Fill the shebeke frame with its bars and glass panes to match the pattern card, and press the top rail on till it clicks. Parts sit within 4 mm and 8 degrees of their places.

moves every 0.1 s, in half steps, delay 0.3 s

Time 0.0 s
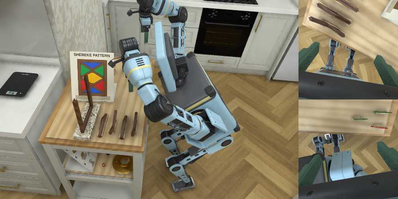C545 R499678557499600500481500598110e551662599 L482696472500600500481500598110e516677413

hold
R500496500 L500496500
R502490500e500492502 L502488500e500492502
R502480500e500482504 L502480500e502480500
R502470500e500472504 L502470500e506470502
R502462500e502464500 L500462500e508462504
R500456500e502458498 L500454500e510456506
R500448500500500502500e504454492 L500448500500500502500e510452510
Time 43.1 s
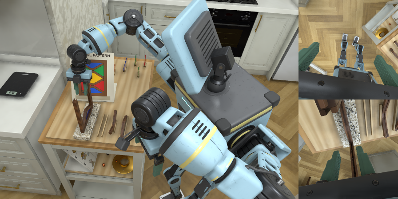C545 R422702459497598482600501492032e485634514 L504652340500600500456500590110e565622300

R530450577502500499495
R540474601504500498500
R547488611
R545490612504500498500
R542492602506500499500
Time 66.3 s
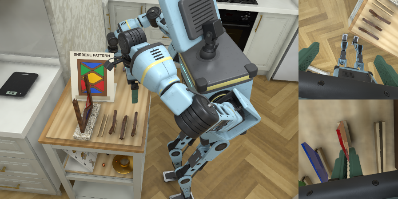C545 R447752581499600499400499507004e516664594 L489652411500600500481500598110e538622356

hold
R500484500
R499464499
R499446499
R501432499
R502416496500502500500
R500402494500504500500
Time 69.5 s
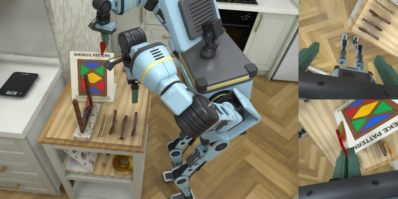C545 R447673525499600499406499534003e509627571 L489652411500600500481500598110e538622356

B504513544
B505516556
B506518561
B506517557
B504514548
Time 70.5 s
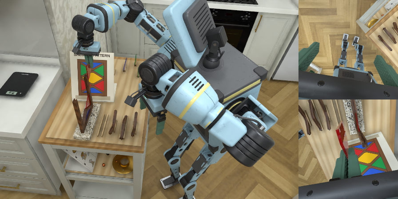C545 R435673473499600500400499507003e483627536 L507652375500600500455499589110e568622336

hold
hold
R489504483
R477510467
R464514446
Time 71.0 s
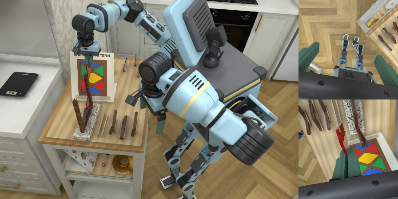C545 R435673474499600499400499507003e482627536 L507652377500600500455500589110e568622336

R457516432502502499500
R463516438e473514428
R471514452501500502500e476526452
R474512461e469546464
R481524471e470554475 Le499504498
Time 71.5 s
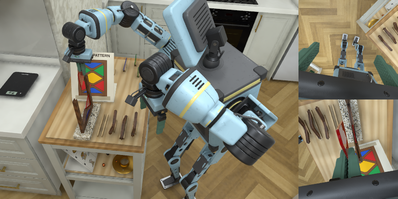C545 R427676461500600500400500508003e478628522 L507652376500600500455500589110e568622336

R487536482e479542488
R493530490e490522498
R499530498
R501518502
R501516502
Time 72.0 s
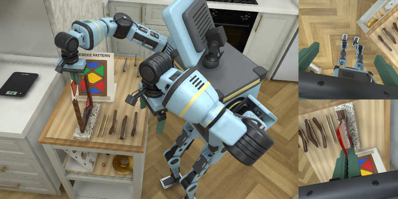C545 R422683453499600500400499508003e470638513 L507652376500600500455500589110e568622336

R500510500
hold
hold
R500512500
R500526500
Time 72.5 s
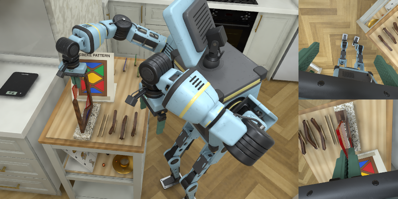C545 R422687453500600500400500508003e469641513 L507652376500600500455500589110e568622336

R500544500
R500556500
R500566500
R500568500
R498570501
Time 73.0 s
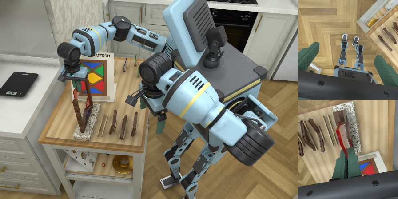C545 R422694452499600500400499508003e469643514 L507652376500600500455500589110e568622336

R500570500
R500570500
R500570500
R500570500
R500568500e492536497
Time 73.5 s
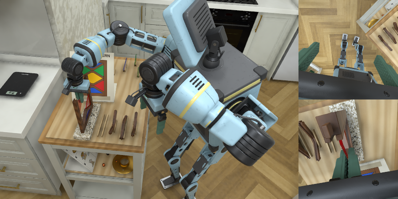C545 R422714452500600500400500508003e467650516 L507652376500600500455500589110e568622336

R500560500
R500548500
R500532500
R500518500
R499512498
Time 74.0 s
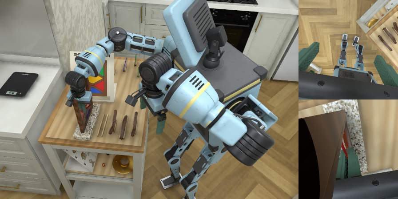C545 R422730452500600500400500508003e465658515 L507652376500600500455500589110e568622336

R499510498
hold
hold
R500502500502500499517
hold
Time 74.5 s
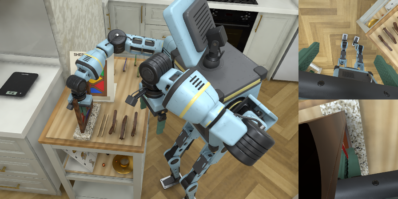C545 R422736452499600500400500508003e464661514 L507652376500600500455500589110e568622336

R498502501500500500500
R498500501
R500488500
R502466499
R499438498
R500416500
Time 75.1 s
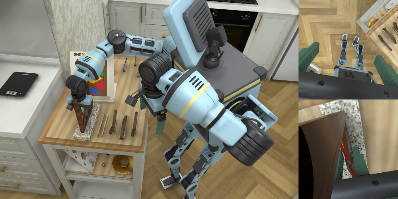C545 R421736452500600500400500508020e464661514 L507653376500600500455500589110e568622336

R500402500
R502396499
R501396497e510462497
R499396498e511464495
R503398501e512462492
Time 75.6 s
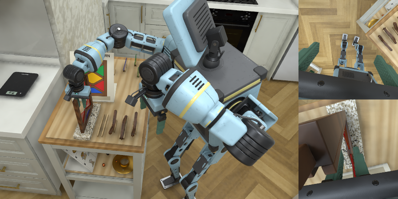C545 R421718452499600500400499508020e466652515 L507652376500600500455500589110e568622336

R505398502
R531414505500500500514
R572444514
R596488522498500501500
R598538523496502500500
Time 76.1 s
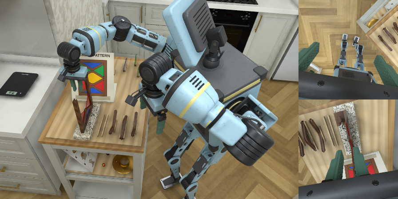C545 R422689452499600500400499508020e469641514 L507652376500600500455500589110e568622336

R593572521
R589582518497500499500e505532555
R591582517e503538552
R591582517496500497500e504532540
R590580520496500497500e506526535
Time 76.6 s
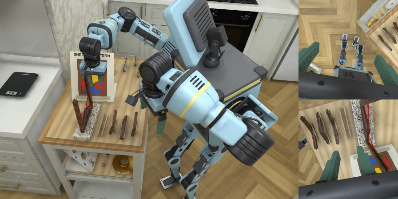C545 R446690457498600498400499509034e474638530 L507652376500600500455500589110e568622336

R590578520497500499500e504526531
R587578517497500499500e500528518
R581572515497500499500e497528513
R569558513497500499500
R550544511
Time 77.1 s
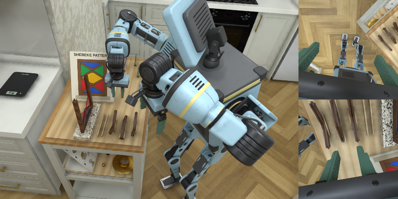C545 R470712463498600496400499508034e475647542 L507652376500600500455500589110e568622336

R528524506
R513510503499500498500
hold
hold
hold
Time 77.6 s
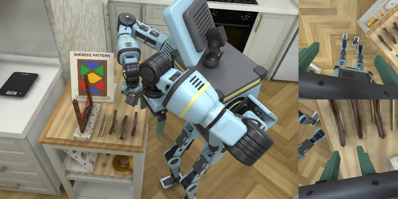C545 R486726466499600494400499509034e474652543 L507652376500600500455500589110e568622336

hold
R483510488e495492485
R467520474e488482468
R452528461e481492453
R438536452e476508447
R432542449e475516445
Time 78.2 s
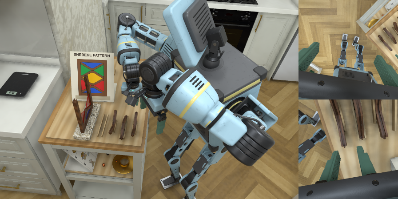C545 R485728465499600494400500509034e474651542 L507652376500600500455500589110e568622336

R430540445e477518440
R433542446e480522441
R438544452e481528444
R453544463e487526455
R471550478e489530470
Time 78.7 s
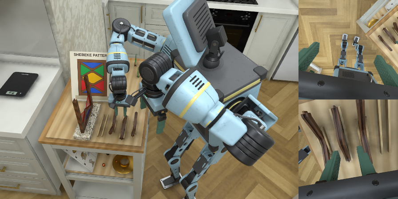C545 R469738452500600494400500509034e468653527 L507652376500600500455500589110e568622336

R487546491
R497546499
R500534500
R500526500
R500514500
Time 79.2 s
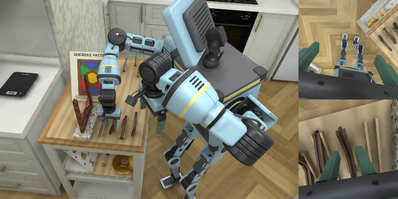C545 R458751443500600494400501509034e464661516 L507652376500600500455500589110e568622336

hold
hold
R500500500501500502466
hold
hold
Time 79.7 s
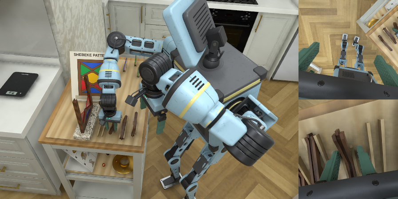C545 R458757443500600494400500509034e464664514 L507652376500600500455500589110e568622336

hold
hold
hold
R498486501
R498468501
R497450499
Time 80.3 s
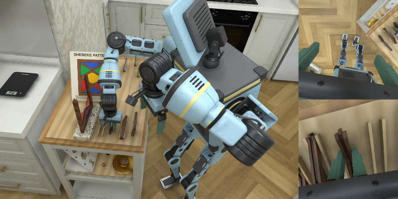C545 R459757443499600494400500509015e464663514 L507652376500600500455500589110e568622336

R497436499500502500500
R497420504500514500500e511464526
R494410510500532500500
R490420516499548498500
R487440520499558498500
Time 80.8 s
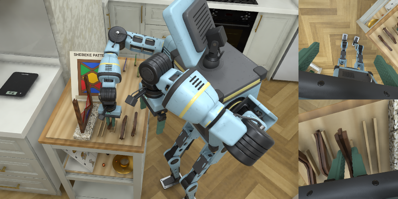C545 R458746443499600494400499509015e465658516 L507652376500600500455500589110e568622336

R485450519500560500500
R485454519502560499500
R486456521502562499500e510484520
R486456521500562500500e510486520
R486456521500562500500
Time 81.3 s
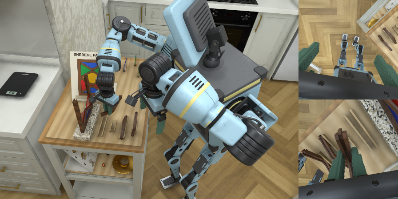C545 R455725448496600494418500557015e469648524 L507653376500600500455500589110e568622336

R486454521500562500500
R487454520500562500500
R487456520500562500500
R486456521500562500500
R486456521500562500500
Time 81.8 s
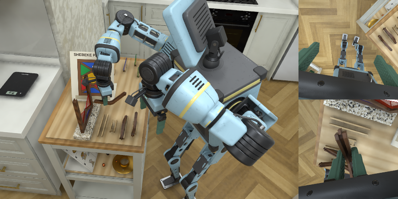C545 R451713454494600497464501593015e472642529 L507652376500600500455500589110e568622336

R486456521500560500500e513480509
R487454520500560500500e510486506
R487454520500562500500
R487456520500562500500
R487456520500562500500
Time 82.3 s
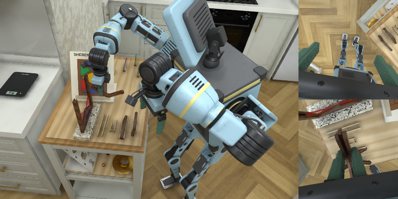C545 R447700459494600500523502597015e476635532 L507652376500600500455500589110e568622336

R487456520502560499500
R486454521500560500500
R487458522500562500500
R487458522500562500500e510486502
R487460522500562500500
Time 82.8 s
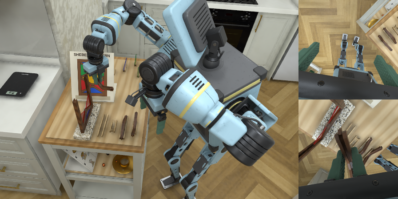C545 R444689464496600503570501572015e480630533 L507652376500600500455500589110e568622336

R485464523500562500500
R483468524502560499500
R480472528500560500500
R479478530501560502500
R483488529501552502500
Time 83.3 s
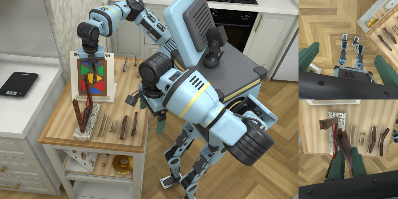C545 R440677471499600504599501514015e483625534 L507652376500600500455500589110e568622336

R485494523500538500500
R491498513500520500500
hold
hold
B500500501
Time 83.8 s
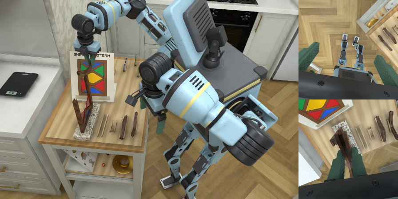C545 R435673478501600504595501470015e486622534 L507652376500600500455500589110e568622336

B500500510
B501500527
B501500544
B502500555
B502501558
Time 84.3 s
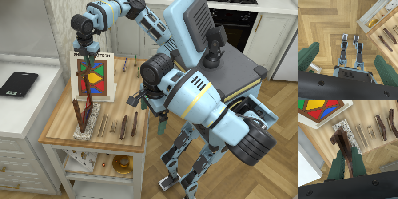C545 R434673476500600504595501470015e485622533 L509652375500600500453500588110e570622336

B502501553
B501500540
B500500522
hold
hold
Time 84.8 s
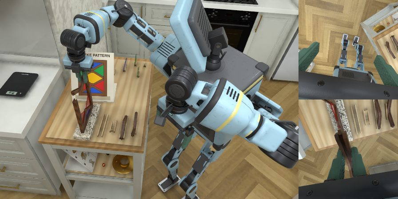C545 R432673445499600505599501489015e470622512 L525652361500600500437500577110e592622335

hold
hold
hold
hold
hold
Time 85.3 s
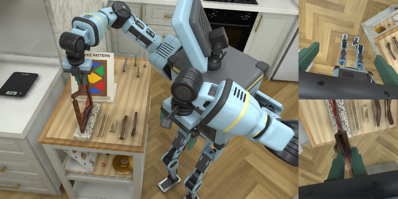C545 R432673442499600504600501492015e468622508 L527652360500600500435500576110e596622335

R494512518498500500500
R487526536496500499500
R480542558496500499500
R475550571494500499500
R474554575492500500500
R475554573494500501500
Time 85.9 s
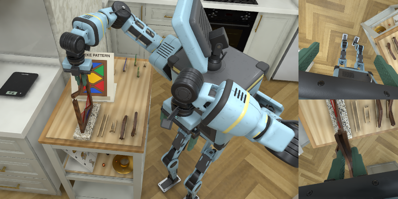C545 R431675444499600503600501492015e468624512 L527652360500600500435500576110e596622335

R480552558496500501500
R486548540
R492544520498500500500
R497540507
R500530502
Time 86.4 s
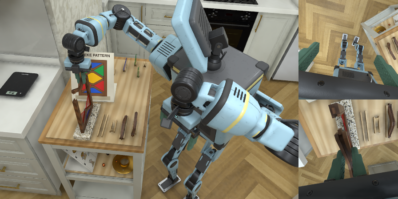C545 R424690464499600497600500491015e467636530 L527652360500600500435500576110e596622335

R500518500
R500510502
R501508504
R501506506504500501500
R499506506510500500500
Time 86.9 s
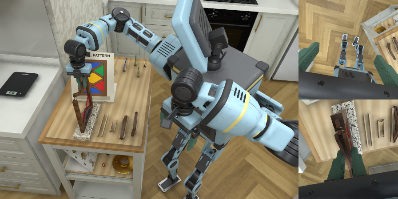C545 R423699467499600496600501491015e467641533 L527652360500600500435500576110e596622335

R501508506512500497500
R501510504510500498500e493500487
hold
hold
hold
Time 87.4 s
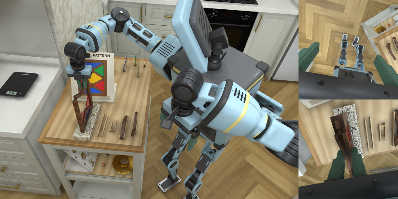C545 R423701468499600502600501492015e466640531 L527652360500600500435500576110e596622335

R500512502
R500526502
R498544502
R498560500
R500568500
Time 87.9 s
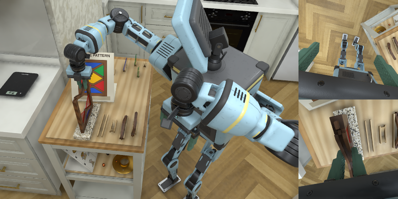C545 R423703468500600504600501492015e465640531 L527652360500600500435500576110e596622336

R500570502
R500566502
R500562502
R500546500
R500528500
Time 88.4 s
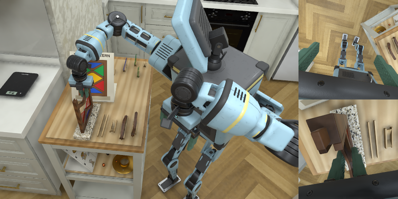C545 R423719468500600504600501492015e463645529 L527652360500600500435500576110e596622336

R500516500
R500514502
hold
hold
hold
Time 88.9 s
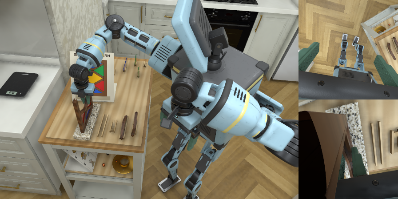C545 R423730468500600504600500492015e461648527 L527652360500600500435500576110e596622336

R500504502500500500517
hold
hold
R500498498
R500488498
R500470500
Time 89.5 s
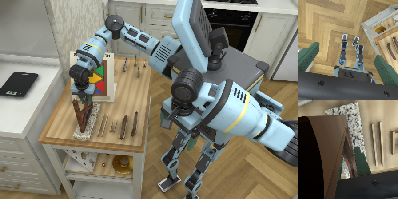C545 R423731468500600504600501492025e461648527 L527653360500600500435500576110e596622335

R500450500
R500430500
R500416500
R500410500e511478506
R500408500e511478504
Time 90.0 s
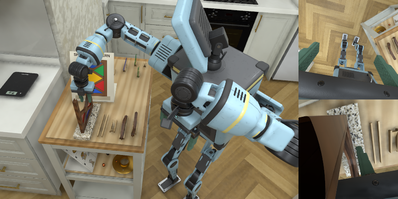C545 R423726468500600504600501492032e462646529 L527652360500600500435500576110e596622335

R500408500e513474501
R500412498e511470494
R500416498
R500428500
R500448500
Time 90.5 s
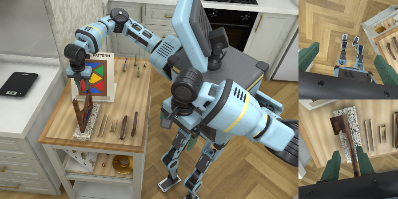C545 R423700468499600503600501492032e466640531 L527652360500600500435500576110e596622335

R500470500
R500488500
hold
hold
B500500495
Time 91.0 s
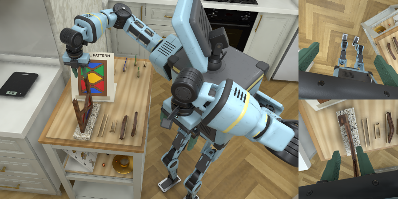C545 R423683468500600504600501492032e468633529 L527652360500600500435500576110e596622335

B500500482
B501500464
B501500450
B501499443
B501499444
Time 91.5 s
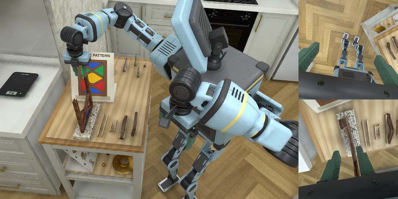C545 R423683472500600504599501490032e470633531 L525652361500600500437500577110e594622335

B501500452
B501500467
B501500485
hold
hold
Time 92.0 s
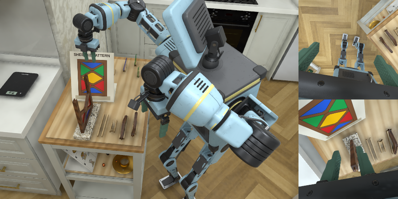C545 R430683503500600504595501470032e487633552 L507652374500600500453500588110e569622335

hold
hold
hold
hold
hold
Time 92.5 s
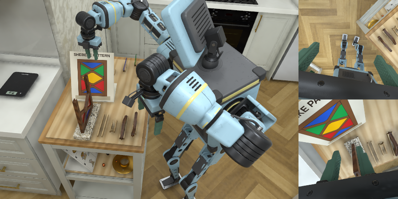C545 R431683506501600504595501468032e490633554 L505652375500600500455500590110e566622335

R495478507504496498503
R486452516508490498500
R478424522513484498500
R470404529516480496500
R465396533518478496503
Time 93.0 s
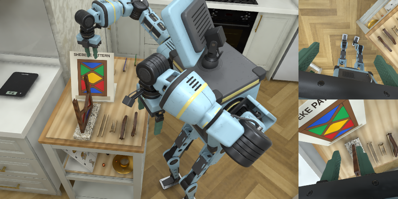C545 R430679507501600506595501470032e490632553 L505652376500600500455500590110e566622335

R466406535518478496503
R469432531517484498495
R475460526513488500500
R486482516
hold
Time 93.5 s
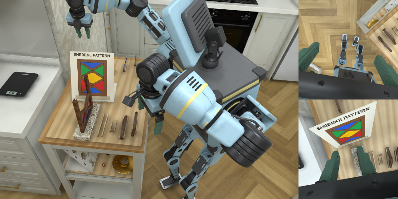C545 R422656515502598519599501487035e488622539 L505652375500600500455500590110e566622335

hold
R500500500
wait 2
R498516514
R496536533
R496556551
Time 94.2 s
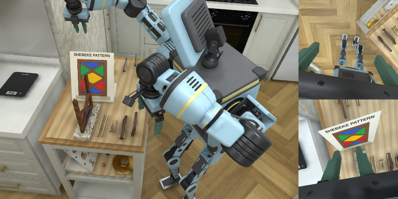C545 R419651518501597525600501492030e486621534 L505652376500600500455500590110e566622335

R496568563
R494574568
R494576568500502500500
R494576568
R495576570
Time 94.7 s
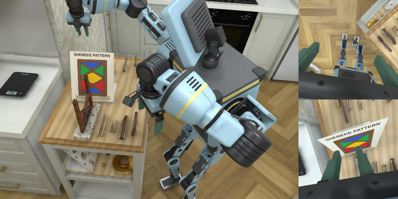C545 R418662528501597525600501492030e487626544 L505652376500600500455500590110e566622335

R495576570
R495576570
R495576570
R494576568500502500500
R494576568
